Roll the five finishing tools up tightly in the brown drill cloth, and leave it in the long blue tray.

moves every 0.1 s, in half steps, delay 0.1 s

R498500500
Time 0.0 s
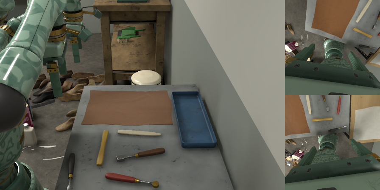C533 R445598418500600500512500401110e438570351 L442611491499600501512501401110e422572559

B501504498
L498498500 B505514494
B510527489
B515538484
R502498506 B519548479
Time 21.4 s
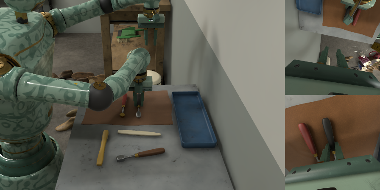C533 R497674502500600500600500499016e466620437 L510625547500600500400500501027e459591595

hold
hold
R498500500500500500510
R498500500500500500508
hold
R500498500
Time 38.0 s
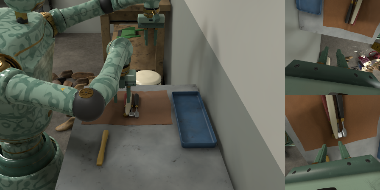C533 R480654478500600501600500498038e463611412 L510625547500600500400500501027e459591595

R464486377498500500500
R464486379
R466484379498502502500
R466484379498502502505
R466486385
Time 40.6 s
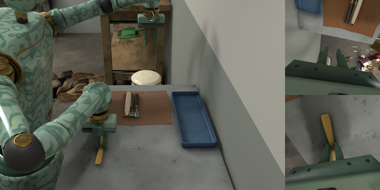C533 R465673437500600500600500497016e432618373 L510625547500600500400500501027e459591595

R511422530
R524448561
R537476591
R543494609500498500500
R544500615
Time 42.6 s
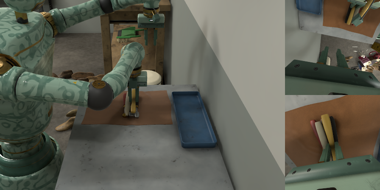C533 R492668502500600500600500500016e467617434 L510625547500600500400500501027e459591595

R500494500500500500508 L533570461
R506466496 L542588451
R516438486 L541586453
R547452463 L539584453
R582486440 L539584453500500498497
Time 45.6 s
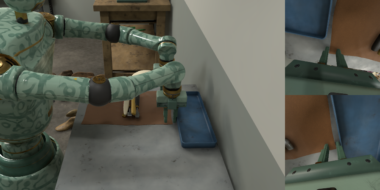C533 R528674475500600500600500500024e467615436 L526674529500600500400500501024e467619572

R498506500 L500506500
L498506500
L500506500
L500504500
L500506500
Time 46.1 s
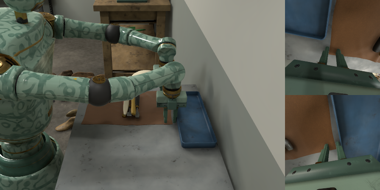C533 R528674475500600500600500500023e467615436 L526676529500600500400500501024e467620571

hold
R498506500500500500495 L498506500500500500495
R496508500 L496504500
R494506500500500500493 L494504500500500500490
R492506500 L494504500
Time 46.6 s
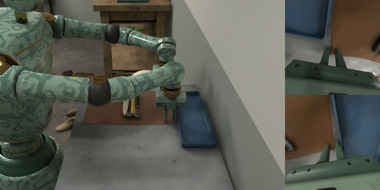C533 R528674475500600500600500500018e467615436 L526676529500600500400500501019e467620571

R494506500500500500495 L494506500500500500497
R492506500 L492506500
R492506500500500500495 L492504500
R492506500 L492506502
R492506500 L492506502
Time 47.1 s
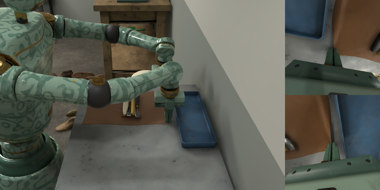C533 R526674475501600499600499500002e467615434 L524676529500600500400500501003e467620573

hold
hold
hold
hold
hold
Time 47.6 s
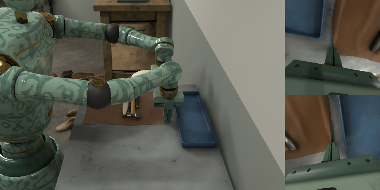C533 R526674475501600500600499500002e467616433 L524676529500600500400500501003e467620574

R484468500502502502500 L486468502
R466432501 L468434501
R438422500 L444422500
R414440499 L424440500
R402464499 L412464501
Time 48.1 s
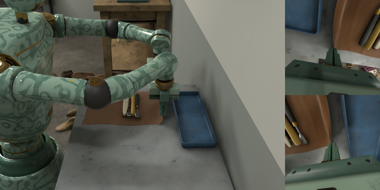C533 R519664475501600500600499499002e467610425 L517666529500600500400500501003e466615580

R398482501 L408482501
R400500501 L406500501
R408514499 L412514499
R418524499 L424526500
R430528500 L438530500
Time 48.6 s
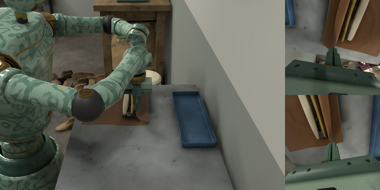C533 R494660475501600500600499499002e463611410 L494662530501600500400501501003e460617593

R442530500 L450532500
R452532501 L458532501
R462530501 L468530501
R472526499 L478526499
R484518500 L486518500
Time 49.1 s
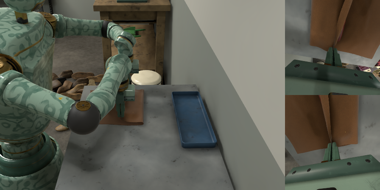C533 R479669475500600500600500499002e460618406 L482670530500600500400500501003e456624598

R492510500 L492508500
hold
hold
hold
hold
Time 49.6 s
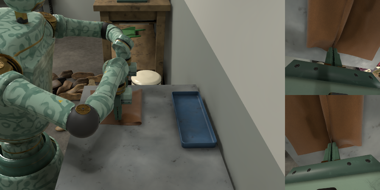C533 R477671475500600500600500499002e460620405 L480673530500600500400500501003e456625598

hold
R500498500502500500514 L498500500500500500513
hold
R498500500
L500498500
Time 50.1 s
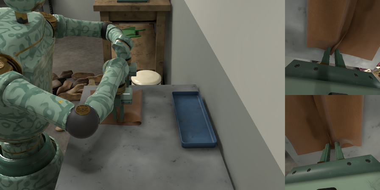C533 R477671475500600501600500499016e459620405 L480673530499600499400499501016e456626598

R496492500 L498490500
R490470500 L488468500
R476454501 L472454499500500500503
R448462502498500500503 L444464498
R426478502498500500506 L418480495500500500503
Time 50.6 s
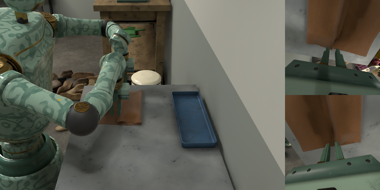C533 R473665476500600501600500499016e460617405 L476666529500600499400500501019e456623599

R414488503 L404490493
R408492503500500502503 L402494493502500500503
R410496503 L406498495
R424496504500502502500 L420498496500500502500
R452498503 L448498496
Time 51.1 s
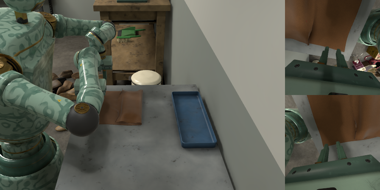C533 R451662476500600500600500499025e460618405 L452664528501600500400501501025e455624599

R476500501 L474500497
hold
hold
hold
hold
Re492502498 Le492502500
